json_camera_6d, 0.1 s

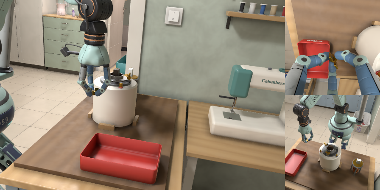R -155 -12 808, -10 93 36, 60 -23 77, 12, tips 0 -13 146, 13 7 146, -12 7 146. Base. Camera 494, 10 -93 -36
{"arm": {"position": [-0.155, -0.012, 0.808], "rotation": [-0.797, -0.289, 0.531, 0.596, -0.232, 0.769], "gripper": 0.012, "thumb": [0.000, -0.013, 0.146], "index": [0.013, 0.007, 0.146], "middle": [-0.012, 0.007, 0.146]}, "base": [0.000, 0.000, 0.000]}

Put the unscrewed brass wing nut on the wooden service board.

{"arm": {"position": [-0.189, 0.032, 0.797], "rotation": [-0.781, -0.289, 0.553, 0.616, -0.219, 0.756], "gripper": 0.000, "thumb": [0.000, -0.009, 0.144], "index": [0.005, 0.003, 0.142], "middle": [-0.007, 0.006, 0.144]}, "base": [0.000, 0.000, 0.000]}
